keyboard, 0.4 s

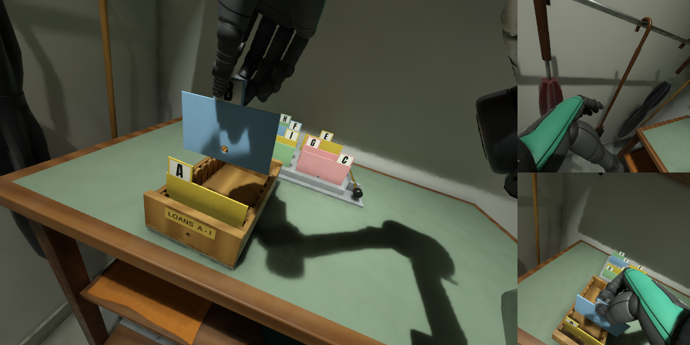R -29 35 236, -24 96 15, 22 -10 97, 0, tips 15 38 125, 21 52 126, 4 51 126, -12 48 122, -28 49 110. L -362 -36 -114, 25 63 73, 95 -1 -31, 96, tips 15 12 123, 21 -106 124, 4 -106 125, -13 -107 122, -28 -104 102. Base. Head -33 9. Camera 258, 13 50 86, 97 -24 0

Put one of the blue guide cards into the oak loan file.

R> a6 f38 w4 k1 q2 l1
